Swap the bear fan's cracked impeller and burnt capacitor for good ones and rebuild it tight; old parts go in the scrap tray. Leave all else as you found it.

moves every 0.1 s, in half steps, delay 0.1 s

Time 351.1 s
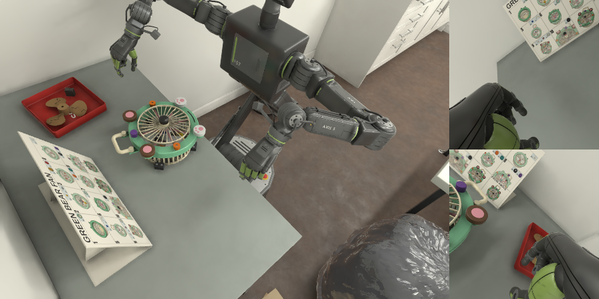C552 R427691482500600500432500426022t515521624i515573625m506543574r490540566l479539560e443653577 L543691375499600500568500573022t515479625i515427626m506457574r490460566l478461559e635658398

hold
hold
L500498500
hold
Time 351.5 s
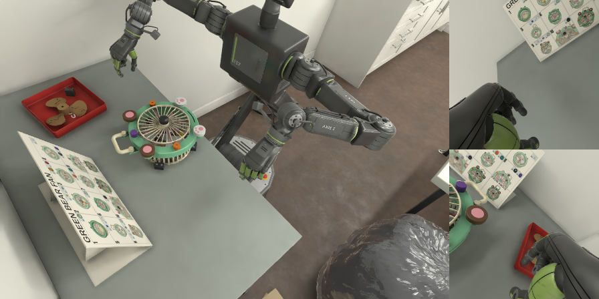C552 R427691482500600500432500426022t515521624i515573625m506543574r490540566l479539560e443652577 L543692375500600500568500573022t515479625i515427626m506457574r490460566l478461559e635658398

hold
hold
hold
hold
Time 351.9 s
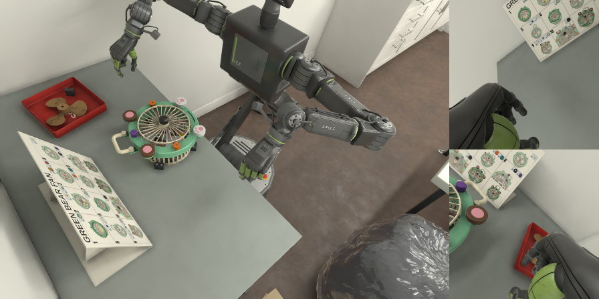C552 R427691482500600500432500426022t515521624i515573625m506543574r490540566l479539560e443652577 L543692375500600500568500573022t515479625i515427626m506457574r490460566l478461559e635658398

done
